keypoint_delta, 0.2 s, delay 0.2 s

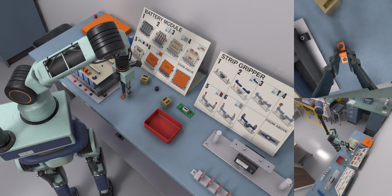R -114 1038 823, 0 100 0, 68 -1 -73, 21. Base. Camera 1914, 0 80 60, 100 0 0

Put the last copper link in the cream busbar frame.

R500490500506500494494500506 B500500500
